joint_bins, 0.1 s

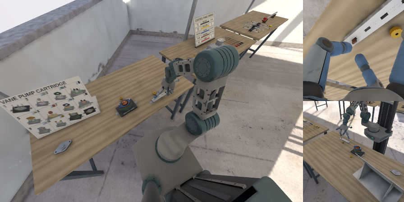R joints 81 -81 12 127 9 25 -18, 458 -212 76, 26 -14 -96, 95 24 22, 15, tips 0 -17 157, 124 0 138, 0 17 158, -124 0 138. Torso joints 578. Base. Camera 5 133 718, 51 -23 -83, -41 -91 0

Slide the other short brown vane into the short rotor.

126 134 132 122 123 135 125 24 128 128 128 128 128 128 128 128 128 128 128 128 128 128 128 128
